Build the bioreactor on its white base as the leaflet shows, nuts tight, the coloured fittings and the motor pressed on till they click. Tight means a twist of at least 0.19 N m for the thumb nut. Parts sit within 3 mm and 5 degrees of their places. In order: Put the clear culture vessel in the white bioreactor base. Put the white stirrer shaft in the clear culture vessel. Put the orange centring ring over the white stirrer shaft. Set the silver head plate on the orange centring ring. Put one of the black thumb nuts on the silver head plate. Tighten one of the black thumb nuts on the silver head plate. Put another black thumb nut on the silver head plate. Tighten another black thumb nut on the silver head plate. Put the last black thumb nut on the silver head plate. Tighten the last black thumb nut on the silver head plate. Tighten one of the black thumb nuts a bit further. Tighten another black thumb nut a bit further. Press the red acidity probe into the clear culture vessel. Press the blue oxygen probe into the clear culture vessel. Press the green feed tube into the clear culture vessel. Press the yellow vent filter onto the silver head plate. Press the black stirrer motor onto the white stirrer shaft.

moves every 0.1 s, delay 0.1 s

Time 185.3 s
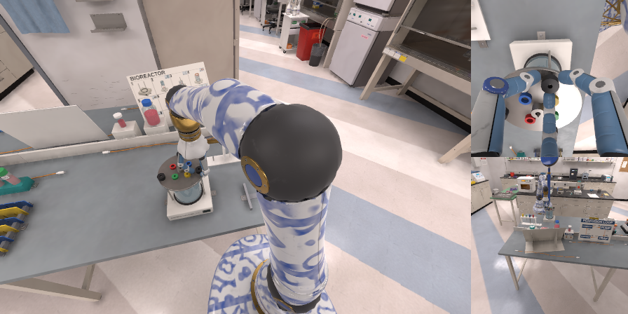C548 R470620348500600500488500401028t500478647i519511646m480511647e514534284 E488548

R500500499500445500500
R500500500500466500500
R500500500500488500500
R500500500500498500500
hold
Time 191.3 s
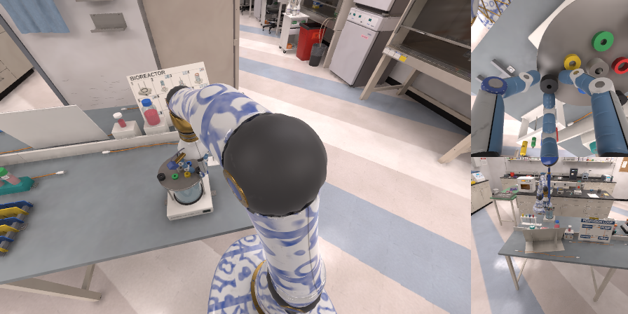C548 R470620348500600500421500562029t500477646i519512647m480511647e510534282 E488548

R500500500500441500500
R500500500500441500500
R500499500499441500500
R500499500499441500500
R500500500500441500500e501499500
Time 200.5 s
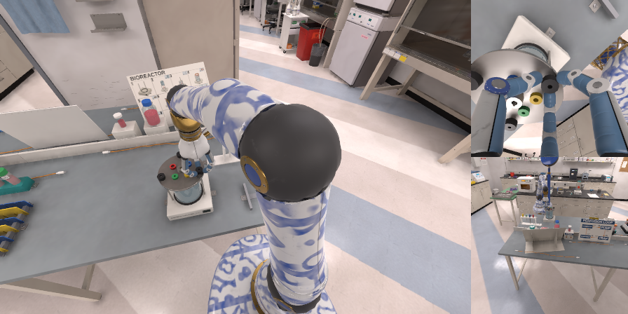C548 R470620349500600500519500402022t500482646i516509647m483511647e514534285 E488548

R500500500500557500500t500504501i499500500e496500496
R500500500500559499500t500503498i493498497m507495497
R499500500500559499500t500507495i487494493m514491493
R499500501501559500500t500511493i481492489m518489490
R499500501501559500500i481493490
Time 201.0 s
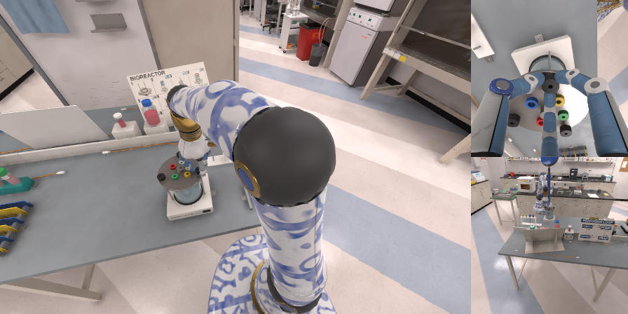C548 R470620348500600500429500430019t500484646i517507647m484510646e512534283 E488548

R500499501500560500500m515490492
R499499501500559500500t500510495i481495491
R500499502500559500500e494501497
R500499502500559500500
R499499502500559499500
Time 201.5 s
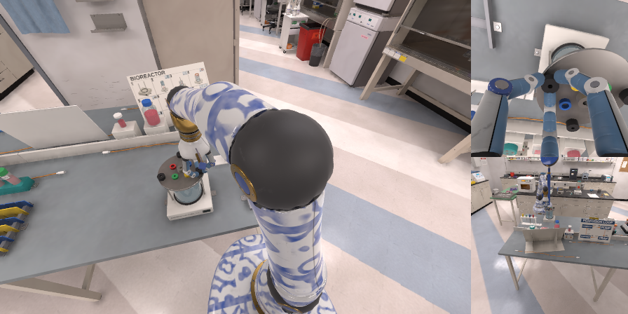C548 R470620348500600500410500543018t500484646i516506646m485509646e510534282 E488548

R500499502500559499500
R500499502501560500500
R501499502501559500500e494501496
R501499502500559500500
R501499502500559500500
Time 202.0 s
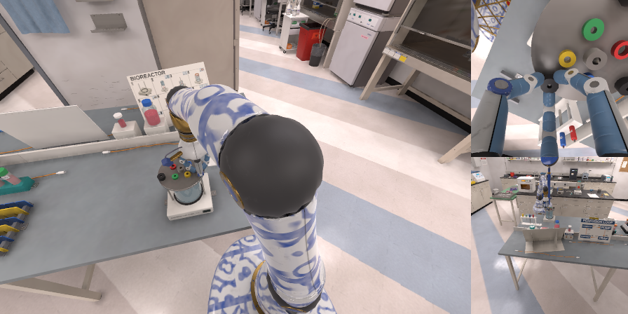C548 R470620348500600500488500599018t500483646i516506646m484508646e507535280 E488548

R501499502501559499500
R501499502501559499500e490502494
R501499502501559500500t500512494i482497491m516493491
R502499501500559500500
R502499501500560500500
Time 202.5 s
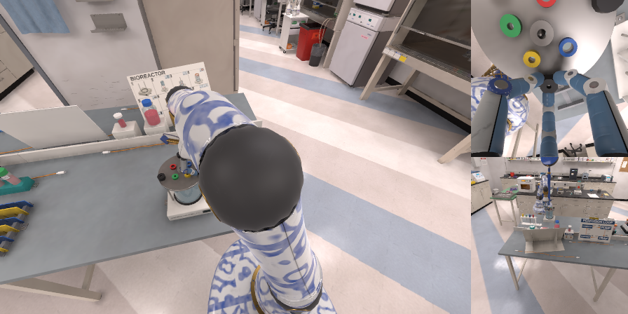C548 R470621349500600500584500555018t500483646i515506646m483508646e503536278 E488548

R502499501500560500500e483506491
R501499501500559499500i484495492m518493491
R501499501500559499500
R501499500501559500500
R501499500501559500500
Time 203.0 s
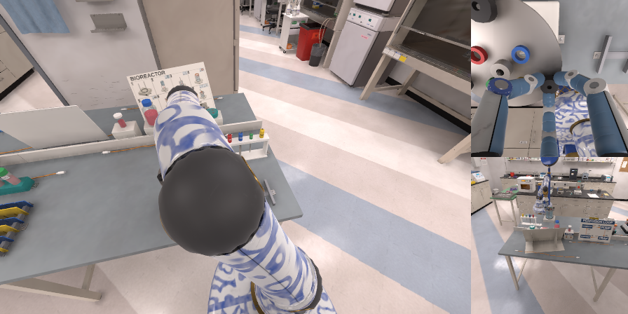C548 R470621349500600500580500440018t500484645i515507646m483509647e492540272 E488548

R501499501500555499500e469518489
R500499501500534499500
R500499500500512500500
hold
Rt500508496i486495492m515493492
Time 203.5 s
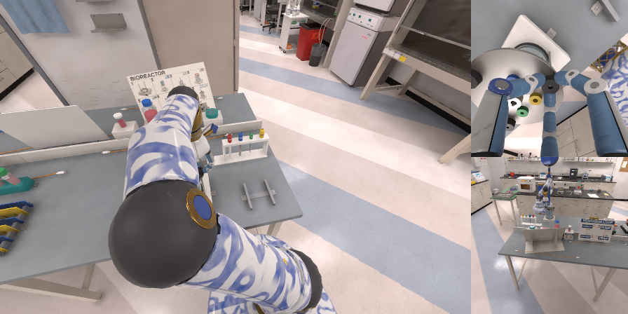C548 R470621348500600500538500408018t500485645i515507646m484510647e484545270 E488548

Rt500504498i491497496m510496496
R500499500500497500500t500501500i497499499m503498499
R500499500500491500500t500499500i500500501m499500500
R500499500500472500500i501500500m499501500
R501500500500453500500t500499499i501501499m499501499
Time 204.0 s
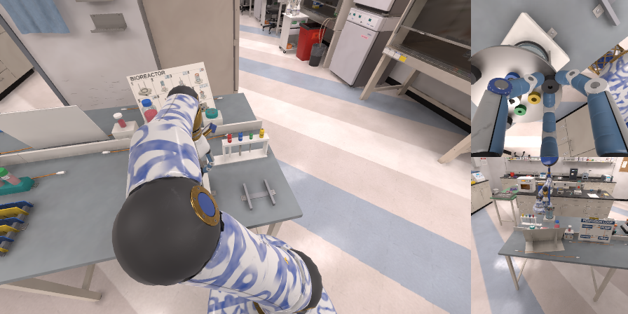C548 R470621349500600500556500417022t500483646i516508647m482510647e487543271 E488548

R501500500500445500500t500498499i502501499m499502499
R500499500500443500500m499502500
R500499500500443501500t500499500e521491509
R500500500500442501500i501501500
R500500500500443500500
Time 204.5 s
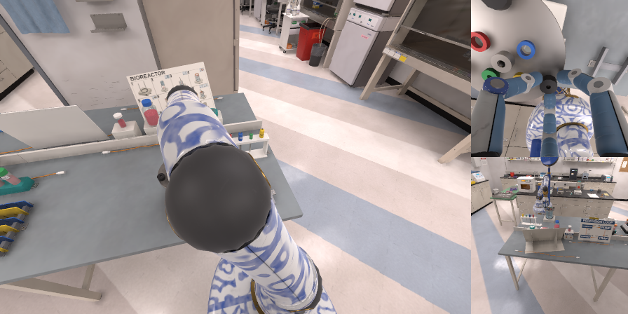C548 R470620349500600500598500520027t500480645i518510646m480512647e499537276 E488548

R501500500500443500500
R500500500500443501500
R500500500500443501500
R501499500500443500500e507498504
R501499500500443500500
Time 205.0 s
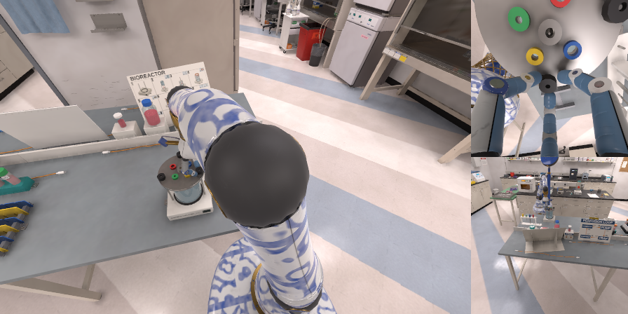C548 R470620349500600500529500596027t500479646i519510646m480512647e506535279 E488548

R500500500499442500500t500502499
R501500500499443500500
R500500500500443500500
R500500500500443501500t500502500
R500500500500443501500
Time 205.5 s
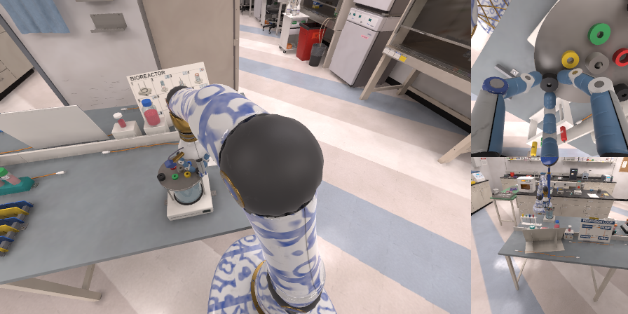C548 R470620349500600500429500571027t500480646i519510646m480512647e510534282 E488548

R500500501500442500500
R500499500500443500500e500500501
R500499500499443500500
R500500500500443500500t500501499i500499500
R500500500500443500500
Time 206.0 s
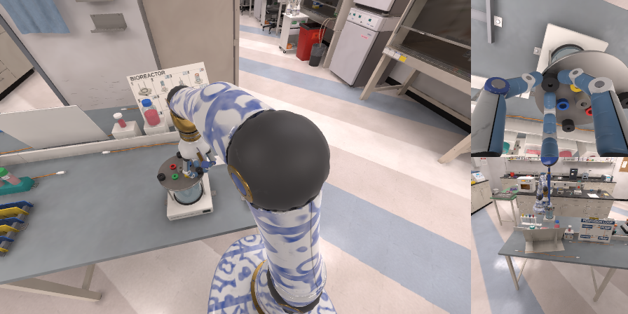C548 R470620349500600500402500482026t500481645i519510646m480512647e511534283 E488548

R500500500500443500500t500499500i501500500m500499500
R500500500500446500500
R500500500500466500500
Rt500498501
Ri500501500
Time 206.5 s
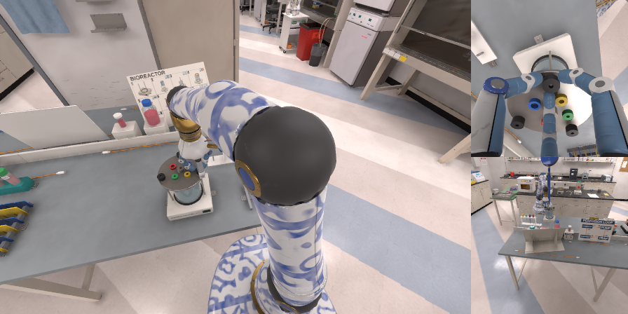C548 R470621349500600500439500421028t500479646i520511646m480511647e512534284 E488548

Rt500498501
Rt500501501i497500500m503499500
R500499499t500504500i496498500m505498500
R500499498500502500500t500505500i496498500m505497500
R500499499500506500500t500505500i496497500m505497500
R500500500500512500500t500499500i495497500m501500499
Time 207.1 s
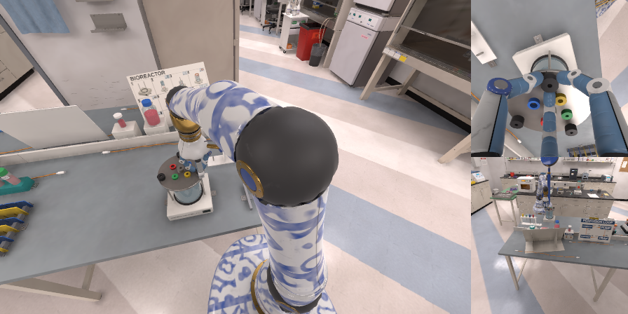C548 R470620348500600500434500425021t500482647i517509647m484510648e513534283 E488548

R500500500500524500500t500503498i496498498m505497497
R500500499500535500500t500509496i489495494m512492494
R500500500500539500500t500513494i485493491m516490491
R500499500500540500500t500514494i484492491m517490491e495501497
R500499500500540500500t500515493i482491490m518489490
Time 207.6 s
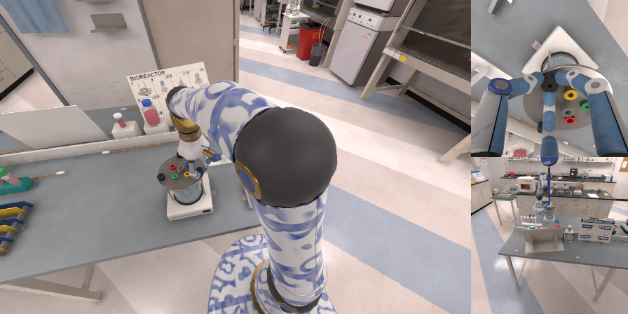C548 R470620348500600500402500482018t500483646i516508646m485508646e512534283 E488548

R500499500500540500500t500515492i481491489m518489489
R500499499500540500500
R500499499500541500500
R500499500500540500500
R500499500500540500500
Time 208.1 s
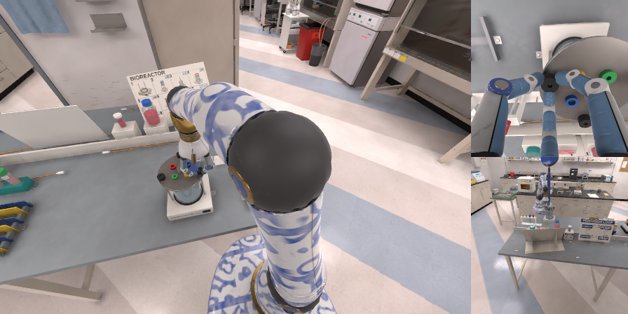C548 R470620348500600500412500548018t500483646i515508646m485508646e511534282 E488548

R499499500500540500500
R499499500500540499500
R499499500500540499500e494501496
R500499500500540500500
R500499500501540500500
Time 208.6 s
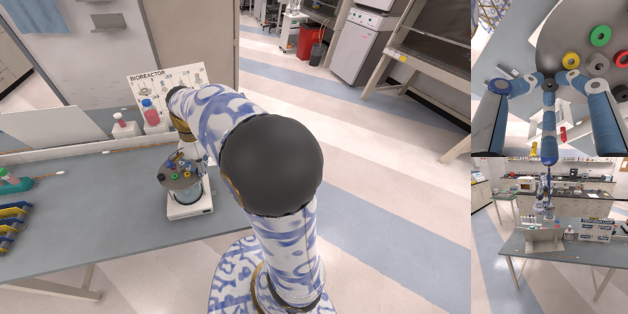C548 R470620348500600500469500595018t500483646i515508646m485508646e509534281 E488548

R500499500501540500500
R499499500500540500500
R500499501500541500500e493502496
R499499501500541500500t500513494i483492491m515490491
R500499501500540500500t500514493i482492490m516489490
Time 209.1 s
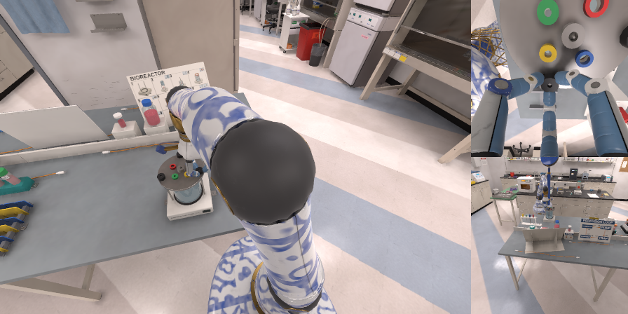C548 R470620348500600500543500590018t500483646i516508646m485508647e506535279 E488548

R500499501500540500500t500515493i481491489m517488489
R500499501501540500500
R500499501501541500500
R500499501500541500500e489503494
R500499501500540499500i479493489m516486490
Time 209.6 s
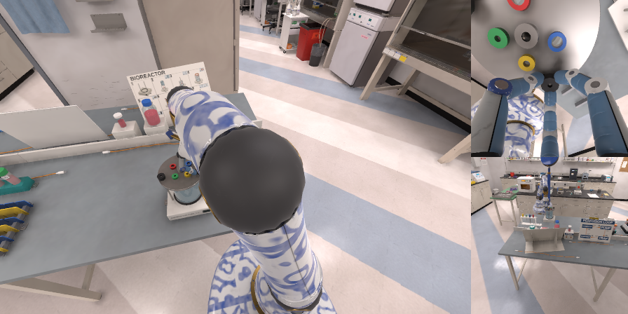C548 R470620348500600500596500529018t500483646i517504646m487511646e503536277 E488548

R500498501500540499500i479496489m514484489
R501498501500541500500t500513494i480499491m511482491
R501499501501541500500t500514493i478499490m513480489
R501498500501540500500i478500490m512480489
R500498500500539500500i478501490m512479489
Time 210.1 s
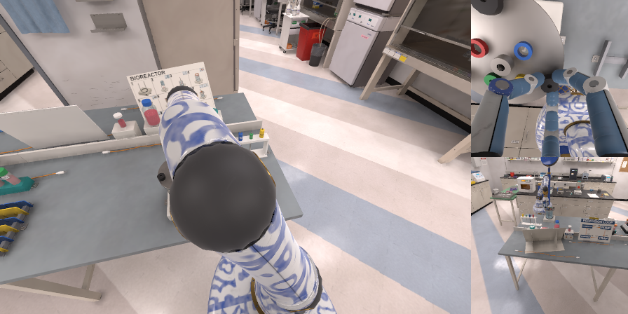C548 R470620348500600500593500463017t500484646i516503646m488512646e497538274 E488548

R500498500500530500500i477502490m511478489e485507494
R500498500500519499500i477503489m511477488
R500498500500515499500i476504489m510475488
R501498500500514500500
R500500500500495500500t501514493i476505490
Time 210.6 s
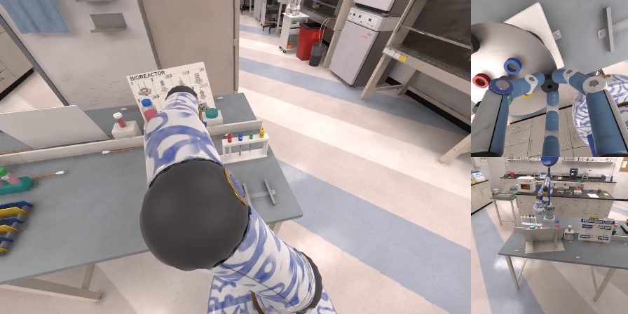C548 R470621348500600500572500431017t500484646i516503645m488513646e491541272 E488548

hold
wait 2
R500499499
Rt501508496i487502495m507486494
R500499499500500500500t500501500i499500500m501499500
R499494499t500499500i501501500m499500500
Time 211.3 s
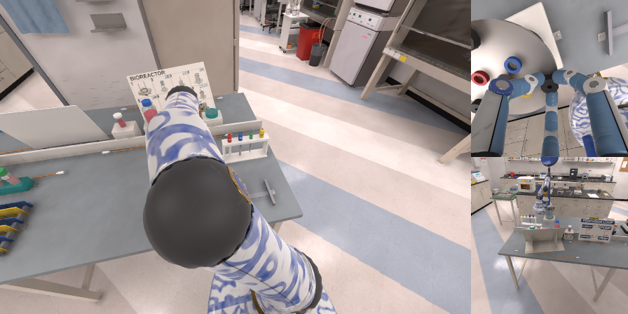C548 R470621348500600500578500437018t500484646i516504646m487512647e492540272 E488548

R498483499500499500500t500499500m498500500
R497479499500490500500t500498499i500502499m498500499
R495487498500473500500t500495500i503503500m496501500
R493496499500460500500t500493500i505505500m494501500
R491499499500456500500i504505501
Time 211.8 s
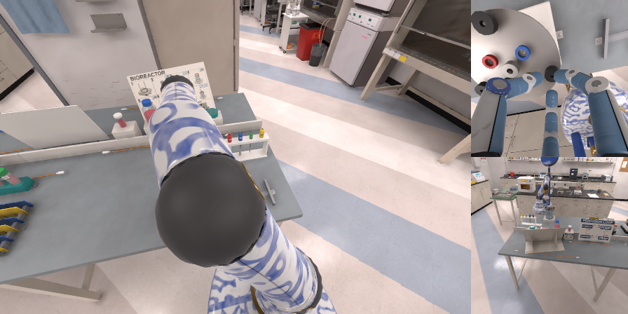C548 R467614348500600500595500469027t500478646i520508646m482513647e497538273 E488548

R490500498500455500500i502504501m496500500
R490500497500455500500i501503501m498499500
R491500498499455501500
R491500498499454501500
R490500498500455500500e501500503
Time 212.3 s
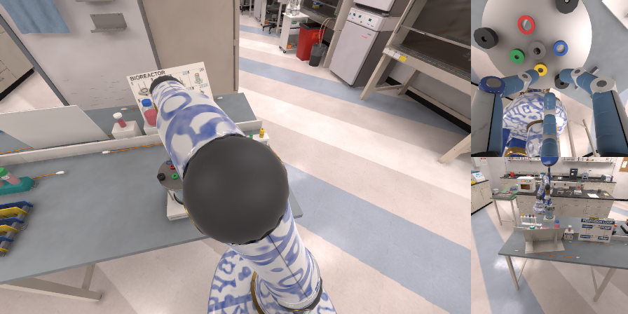C548 R463614347500600500590500544033t500475646i521512647m479513647e501536277 E488548

R490499497500455500500e500500502
R490500497500455500500e501500504
R491500498499455501500e501500504
R491500498499455501500
R490500498500455500500
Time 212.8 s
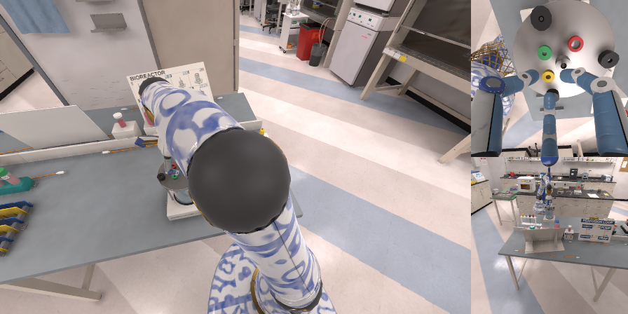C548 R457614345500600500517500598034t500475646i522512647m479513647e501537279 E488548

R490499498500455500500
R491500498500454500500
R491500498499455500500
R491500497499455500500
R490500497500455501500
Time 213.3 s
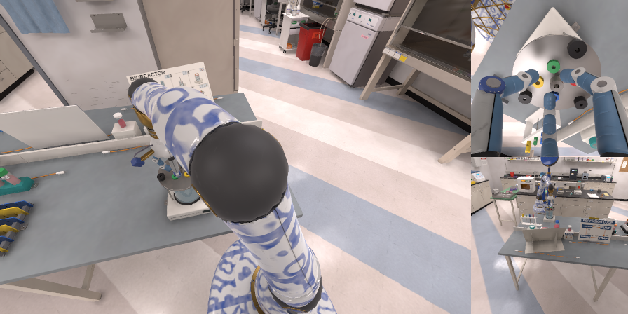C548 R452614344501600500444500583034t500475646i522512647m479513647e501537282 E488548

R490499498500455501500e497502502
R491499498500455500500
R490500497500455500500
R490500498499455500500
R491500498499455500500
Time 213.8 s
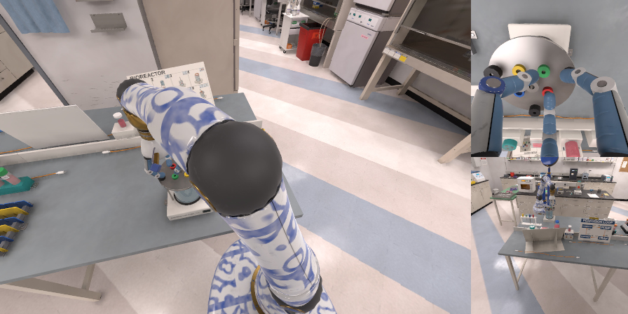C548 R447614343500600500401500512034t500475646i522512647m478513647e500538284 E488548

R490500498500455500500
R490500498500455501500
R491500498500455501500
R493501498500457500500e496502502
R494504498500466500500
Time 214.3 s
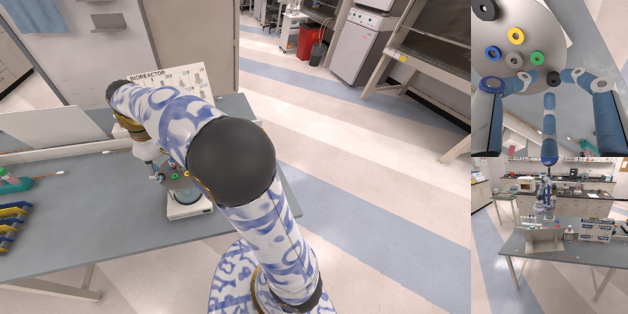C548 R441614342500600500431501428034t500475646i522512647m478513647e499539286 E488548

R495508498500480500500
R498512500500492500500
R499514500
R500512500
hold
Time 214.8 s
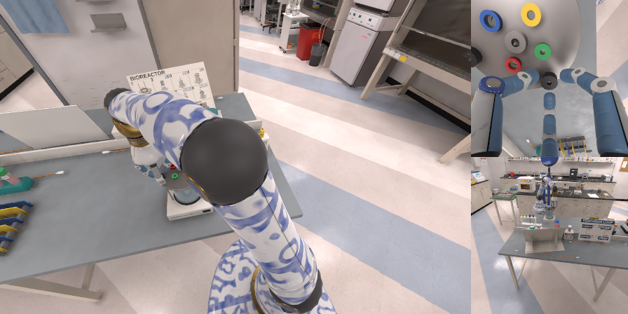C548 R440620341501600500446501416034t500475646i522512647m478513647e497540287 E488548

hold
hold
R500500500t500504501i495497500m505497500
R499501500500502500500t500510501i491495500m509494500
R499501500500506500500t500502500i496498499m504498499
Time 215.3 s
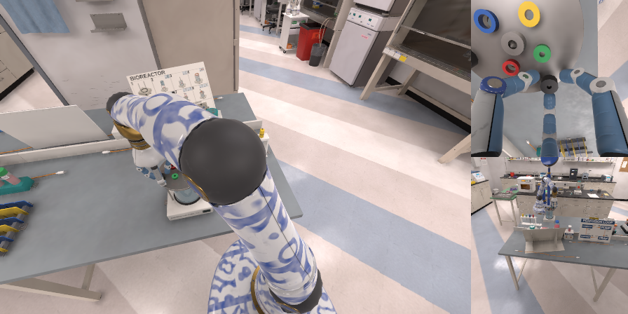C548 R440620341500600500445501417025t500480647i518510647m482510647e497540287 E488548

R500500500500512500500t500508496i489494495m510494495
R501500500500523500500t500512494i483491491m516491491
R500499500500534500500t500515493i480489489m519489489
R500499500500538500500m518488489
R501499500500539500500i481491489
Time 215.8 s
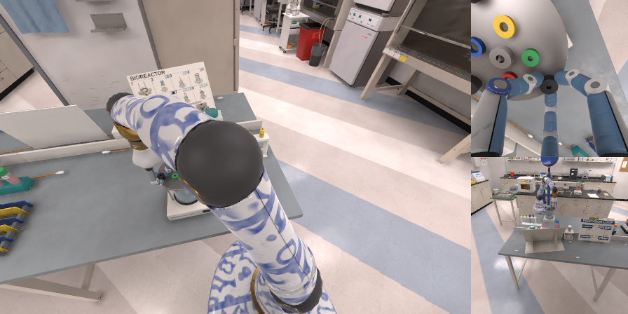C548 R439621341500600500413500451018t500483646i515507646m487510646e496540286 E488548

R501499500500539500500i480492489m516487490
R501499500500539500500e494501494
R501499500500539500500
R501499500500539499500
R501499500500539499500t500511495i483493491m513487492
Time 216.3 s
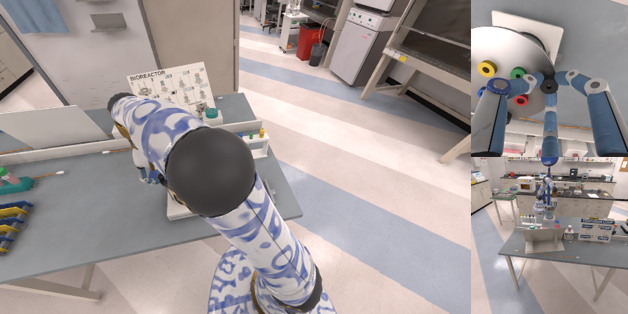C548 R439621341500600499403500523018t500483646i515507646m487510646e494541284 E488548

R501498500501539500500t500512494i481492489m514486490
R501498500501539500500t500513494i480492489m515485490
R501499500500539500500
R501499500500539500500e494502493
R501498499500539500500
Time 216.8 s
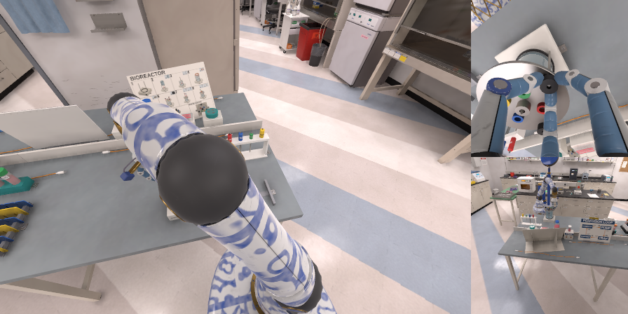C548 R440621341500600500449500586018t500483646i515507646m487510646e491542281 E488548

R501498499500539500500
R501499499500539500500
R501499499500539500500i479493489m514484489
R501498499500539500500e492504493
R501498499500539500500
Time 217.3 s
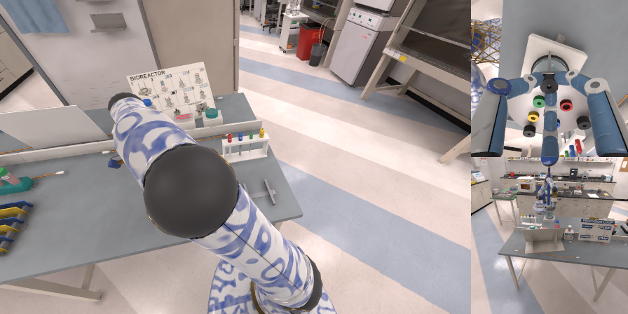C548 R440621341500600499520501598018t500482646i515507646m487510646e488543278 E488548

R500498499500539499500
R500498499500539499500
R500498499501539500500
R500498499501539500500
R500498500500539500500m513483489
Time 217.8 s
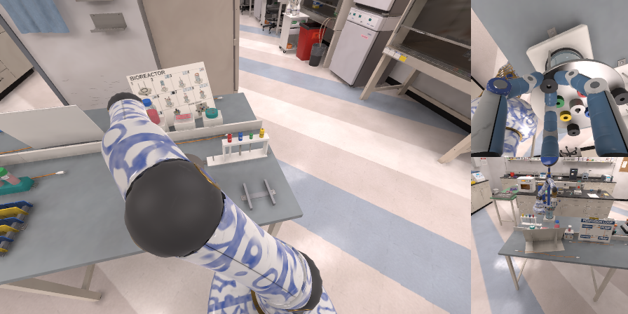C548 R440621341500600500576500565018t500482646i516507646m487510646e484545275 E488548

R500498500500539500500e489507492
R500498500500539500500i478495489m513482489
R500498500500540500500
R500498500500538500500
R500498500501529500500i477498488m511479489
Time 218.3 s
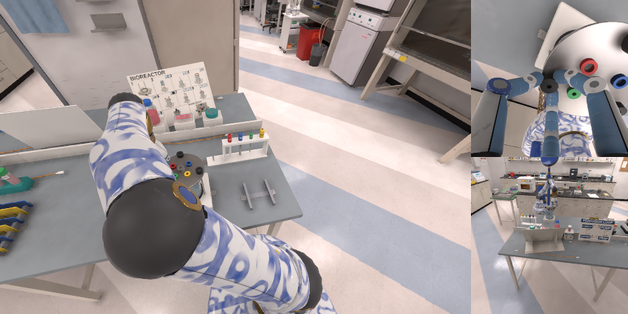C548 R440621341499600500600501499019t500482646i516504646m489513646e479548271 E488548

R500498500500519500500i477500489m510476489
R499498499500514500500i479503490m510475488
R500498499500513499500
R500498499500513500500t501513493i478505490
R500498499500513500500
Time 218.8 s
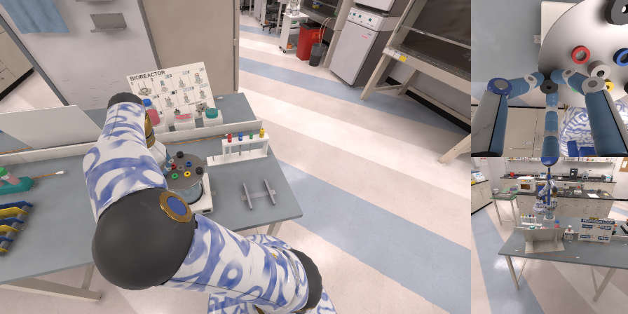C548 R440621341500600500596500470017t500483646i515502645m487512646e477550270 E488548

R500498499500513500500t501513494i477506490
R500498499500514500500
R500500499500496500500
hold
hold
